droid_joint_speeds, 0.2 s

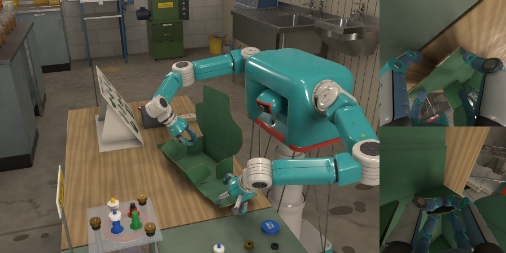R joints 83 31 -78 69 -57 97 94, 419 -85 60, -61 15 -78, -57 60 56, 1, tips 0 -7 121, 7 0 122, 0 8 122, -6 0 122. L joints 41 78 -45 103 -63 61 25, 439 301 48, 6 -64 -77, 100 8 0, 86, tips 0 50 123, 50 0 123, 0 -50 123, -50 0 123. Torso joints 373. Base. Camera 911 1197 777, -32 -85 -43, -93 37 -3

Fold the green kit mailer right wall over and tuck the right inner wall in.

[0.00, 0.00, 0.00, 0.00, 0.00, 0.00, 0.00, 1.00, 0.000, 0.000, 0.000, 0.000, 0.000, 0.000, 0.000, 0.000, 0.000, 0.000, 0.000, 0.000, 0.01, -0.01, -0.01, 0.01, -0.02, -0.01, 0.03, 0.31, 0.000, 0.000, 0.000, 0.000, 0.000, 0.000, 0.000, 0.000, 0.000, 0.000, 0.000, 0.000, 0.000, 0.000, 0.000, 0.00]
